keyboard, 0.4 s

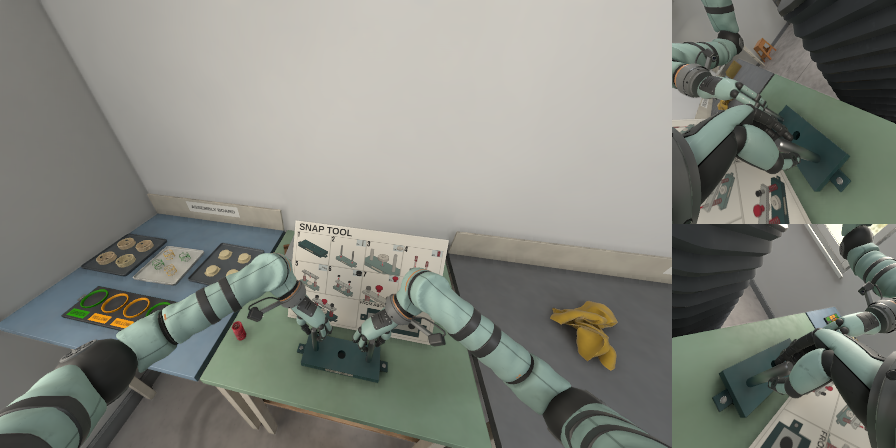R 89 553 251, 0 100 1, -98 1 -17, 16, tips 11 24 104, 18 54 105, 3 53 104. L -50 551 277, -1 100 0, -94 -1 34, 17, tips 12 -25 104, 18 -54 105, 3 -53 105. Base. Camera 1455, 1 61 79, 100 -1 0

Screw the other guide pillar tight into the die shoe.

R> a1 q47 x6 thumb 2 4 0 index 0 -3 0 middle 0 -2 1 L> f1 s1 q47 x6 thumb 1 -2 1 index 0 2 0 middle 1 4 0
